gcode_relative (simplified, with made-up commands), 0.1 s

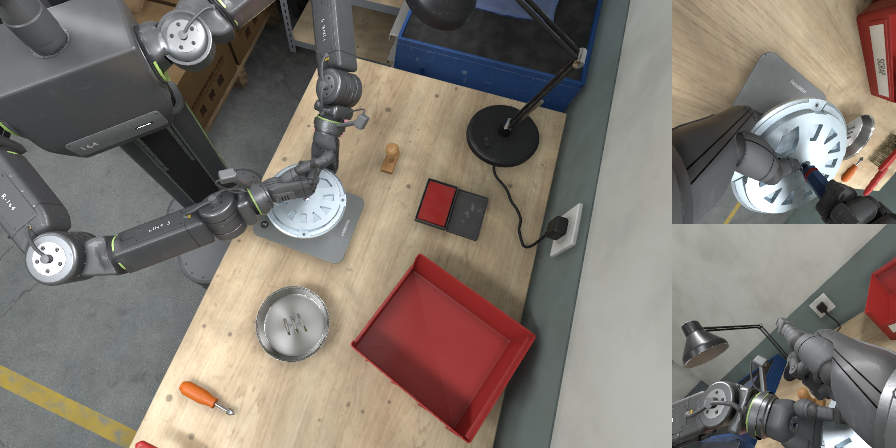R 366 348 215, -67 74 0, 74 67 0, 0, tips 55 80 67, 19 37 49, 4 38 45, -10 33 48, -24 35 52. L 386 325 119, 58 -81 -7, -10 -15 98, 11, tips 14 -29 104, 17 -55 105, 4 -52 105, -10 -49 102, -23 -50 92. Camera 744 260 845, -34 10 -94, 40 91 -5

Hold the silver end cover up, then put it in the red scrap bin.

T1 G91 G1 X-2.4 Y3.0 Z0.9 A-1.8 B-0.8 C0.5 S0.0
T2 G91 G1 X0.0 Y0.0 Z0.0 A0.0 B0.0 C0.0 S0.0
T2 M100 (index) 0.1 -1.1 -0.1
